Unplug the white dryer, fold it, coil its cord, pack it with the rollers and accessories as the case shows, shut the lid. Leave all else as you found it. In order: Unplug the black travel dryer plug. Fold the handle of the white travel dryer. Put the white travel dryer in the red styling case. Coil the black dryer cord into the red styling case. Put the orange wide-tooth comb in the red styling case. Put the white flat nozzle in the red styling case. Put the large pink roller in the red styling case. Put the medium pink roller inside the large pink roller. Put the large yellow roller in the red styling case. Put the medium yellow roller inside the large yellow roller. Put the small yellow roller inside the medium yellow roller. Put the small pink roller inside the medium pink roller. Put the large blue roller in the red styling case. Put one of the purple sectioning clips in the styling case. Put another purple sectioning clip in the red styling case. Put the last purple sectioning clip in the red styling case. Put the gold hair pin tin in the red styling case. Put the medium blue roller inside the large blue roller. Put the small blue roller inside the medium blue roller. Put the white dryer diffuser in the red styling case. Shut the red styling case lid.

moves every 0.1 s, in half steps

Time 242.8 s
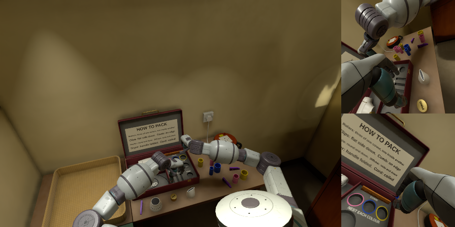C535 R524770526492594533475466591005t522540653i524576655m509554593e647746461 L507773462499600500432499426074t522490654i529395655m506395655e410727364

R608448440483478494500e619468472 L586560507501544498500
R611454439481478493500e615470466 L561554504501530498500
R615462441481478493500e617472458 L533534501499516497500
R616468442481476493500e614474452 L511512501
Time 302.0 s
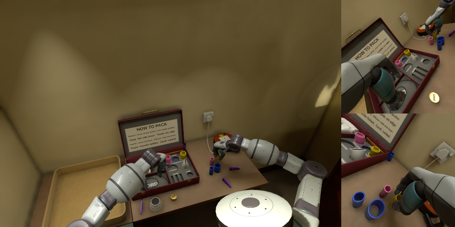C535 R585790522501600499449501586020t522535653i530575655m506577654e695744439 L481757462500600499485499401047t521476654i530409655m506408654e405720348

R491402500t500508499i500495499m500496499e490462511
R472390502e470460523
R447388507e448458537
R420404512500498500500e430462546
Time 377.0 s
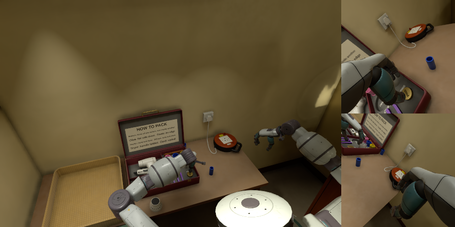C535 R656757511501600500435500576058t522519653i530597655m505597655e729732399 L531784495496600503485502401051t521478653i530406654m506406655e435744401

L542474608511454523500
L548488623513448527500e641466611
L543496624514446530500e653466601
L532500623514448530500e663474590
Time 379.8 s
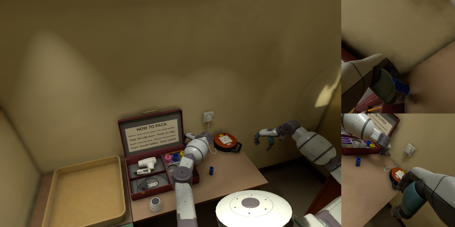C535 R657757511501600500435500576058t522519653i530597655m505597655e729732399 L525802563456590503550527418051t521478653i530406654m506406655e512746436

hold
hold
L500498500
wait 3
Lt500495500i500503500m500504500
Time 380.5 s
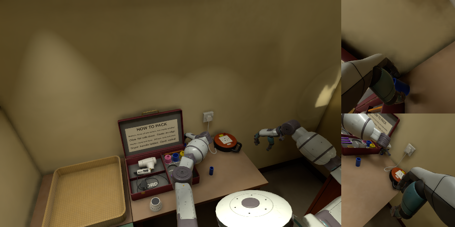C535 R657757511501600500435500576058t522519653i530597655m505597655e729732399 L525802563456590503550527418051t521478653i530406654m506406655e512746436

Lt500494500i500504500m500505500
Li500504500m500505500
Lt500496500i500504500m500505500
Lt500496500i500504500m500505500
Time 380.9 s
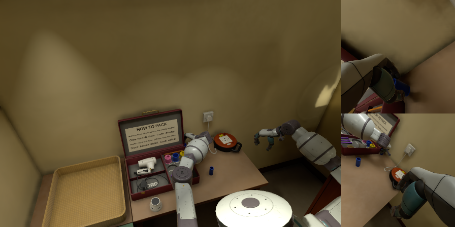C535 R657757511501600500435500576058t522519653i530597655m505597655e729732399 L525802563456590503550527418041t521472653i530411654m506412655e512746436

Li500504500m500505500
Lt500501500i500504500m500501500
Li500504501
Li500504501
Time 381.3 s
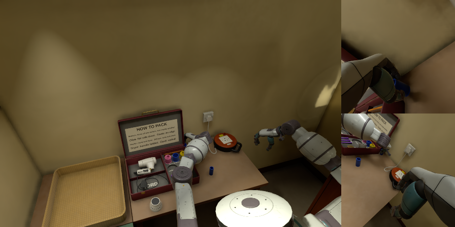C535 R657757511501600500435500576058t522519653i530597655m505597655e729732399 L525802563456590503550527418037t521472653i530416655m506414655e512746436

Li500505500
Li500507500
Li500507500
Li500506500
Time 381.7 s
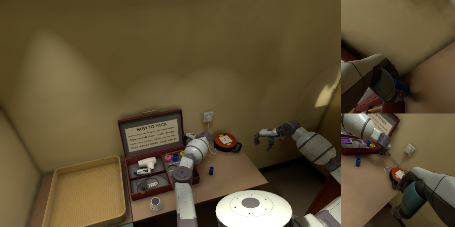C535 R657757511501600500435500576058t522519653i530597655m505597655e729732399 L525802563456590503550527418034t521473653i530422655m506414655e512746436

Lt500497500i500502499m500501500
Lt501493499i500503498m500502499
Li500502499
L502500501i500503499m500502499
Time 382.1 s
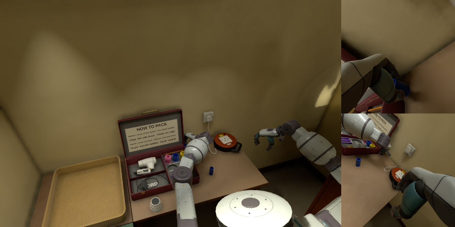C535 R657758511501600500435500576058t522519653i530597655m505597655e729732399 L525802563456590503550527418032t521471653i530423655m506415654e512746436

L508498502t501494499i500504499m500502500
L517498502t500493499i500505499
L526498502e522492500
L532500498i500505499
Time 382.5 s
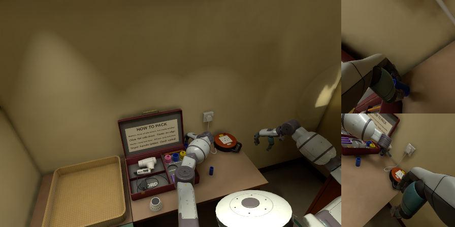C535 R657758511501600500435500576058t522519653i530597655m505597655e729732399 L529801564456590503550527418031t521471653i530423655m506415655e515745436

L539500493m500503499
L540502487t501493499
L532500485
L522500487
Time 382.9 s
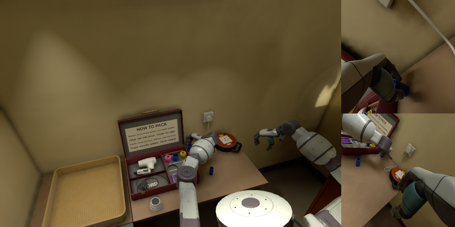C535 R657758511501600500435500576058t522519653i530597655m505597655e729732399 L536801561456590503550528418031t521471653i530424655m506416654e518745436

L514502489
L507502495
hold
hold
hold
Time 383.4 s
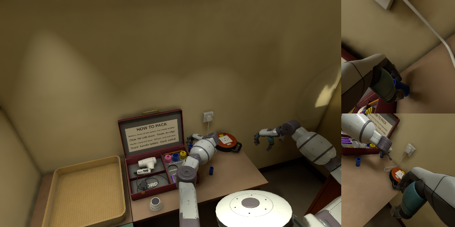C535 R657757511501600500435500576058t522519653i530597655m505597655e729732399 L538801560456590503550528418031t521471653i530424655m506416654e517745436

Lt500496500i500502500m500501500
Lt500501500i500501500m500501500
Li500499500m500499500
hold
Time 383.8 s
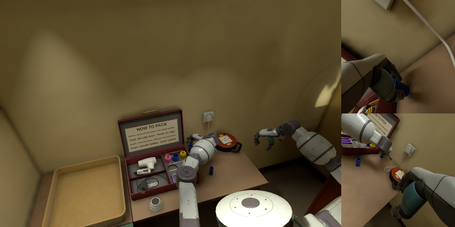C535 R657757511501600500435500576058t522519653i530597655m505597655e729732399 L538801560456590503550528418033t521473653i530423655m506415654e518745436

Lt500501500i500498500m500498500
Lm500498500
Lt500505500i500494500m500495500
Lt500507500i500489500m500492500
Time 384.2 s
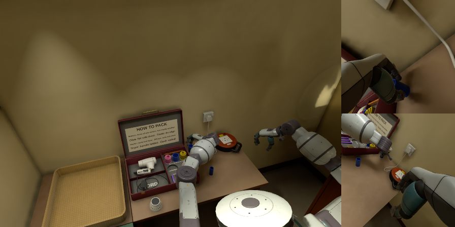C535 R657758511501600500435500576058t522519653i530597655m505597655e729732399 L538801560456590503550527418039t521475653i530419655m506412654e518745436

Lt500510500i500483500m500490500
Lt500506500
Lt500502500m500497500
Lt500499500
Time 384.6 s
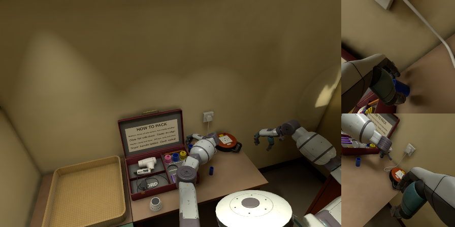C535 R657757511501600500435500576058t522519653i530597655m505597655e729732399 L538801560456590503550527418057t521481653i530404655m506404655e518745436

hold
hold
L498498499499506493500
L494494495496514482500
L489490490494520472500
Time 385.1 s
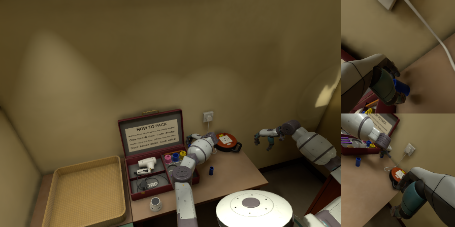C535 R657758511500600500435500576058t522519653i530597655m505597655e729732399 L538801559463593504547522414057t521481653i530404655m506404655e511745436

L489488490493522470500
L490486493494522468500e419492488
L495488497494522468500e431498486
L494488499492522467500
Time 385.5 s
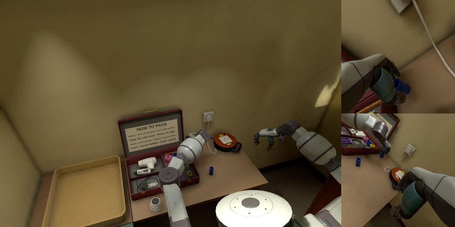C535 R657757511500600500435500576058t522519653i530597655m505597655e729732399 L537799558485599503535508407057t521481653i530404655m506404655e494744433

L493492501492522467500
L493490501495518475500
hold
L500498500500502496500
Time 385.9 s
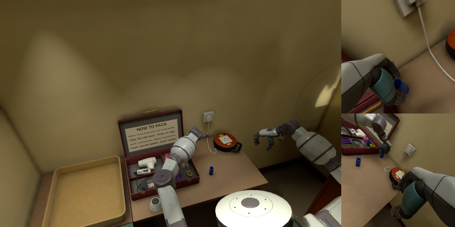C535 R656757511501600500435500576058t522519653i530597655m505597655e729732399 L536797558499600500526500404057t521481653i530404655m506404655e487746431

hold
hold
hold
hold
